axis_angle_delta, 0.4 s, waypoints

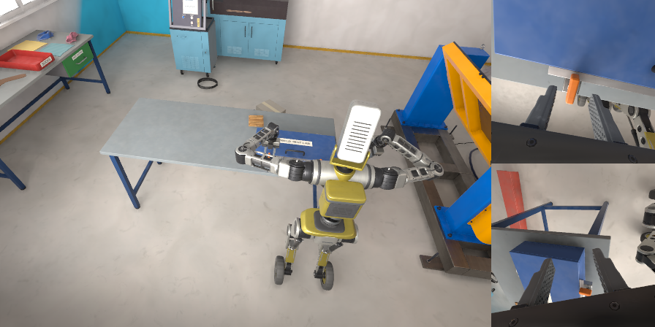R 358 -234 253, 32 12 -94, -93 -12 -34, 52. L 405 346 132, -1 0 -100, -5 -100 0, 45. Base. Camera -873 406 1386, 68 5 -73, 10 -99 2

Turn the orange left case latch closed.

right position: 0.1 -0.1 0.1; rotation: 0.47 -0.27 -0.84 0.3
left position: -1.1 0.9 7.0; rotation: -0.25 -0.86 -0.45 0.5; gripper: 6.2
base: 0.0 0.0 0.0
